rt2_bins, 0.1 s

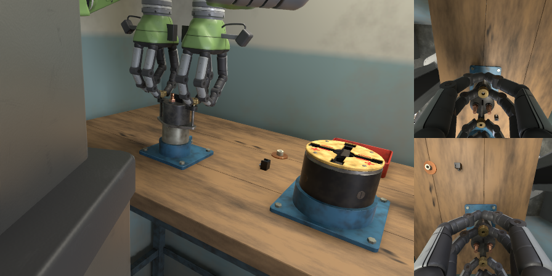R 430 -121 136, -1 0 -100, -89 46 1, 0, tips 18 -8 143, 18 4 142, -18 16 146, -18 -16 146. L 487 -14 137, 0 0 -100, 89 -46 0, 0, tips 18 8 143, 18 -4 142, -18 -15 146, -18 17 146. Camera -175 -173 274, 94 6 -34, 9 -99 7

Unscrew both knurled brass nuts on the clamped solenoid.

0 131 128 128 128 127 169 238 128 126 128 128 130 129 128 131 129 128 126 129 125 128 128 129 127 168 235 128 128 128 128 128 128 128 128 128 128 128 128
